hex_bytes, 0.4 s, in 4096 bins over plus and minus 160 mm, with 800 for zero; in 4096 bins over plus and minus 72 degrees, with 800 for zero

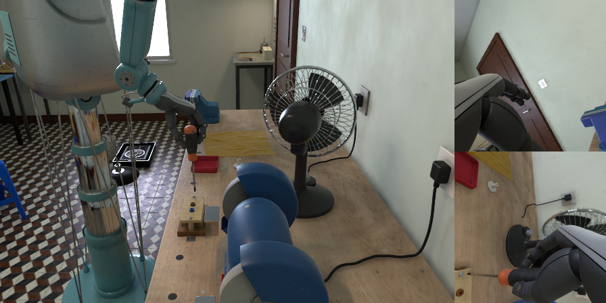R -104 363 887, 27 88 -38, 80 1 60, 22, tips 16 27 125, 21 64 125, 4 66 125. L -409 353 1714, 70 67 25, -50 71 -49, 96, tips 15 12 123, 21 -106 124, 4 -106 125. Base. Camera 577, -1 41 91, 100 2 0

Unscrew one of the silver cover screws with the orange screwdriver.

7D8837820A8880FCB8ED07F280C7F48008008007FD80E801800800800800800800000800800800800800800800800800800800800
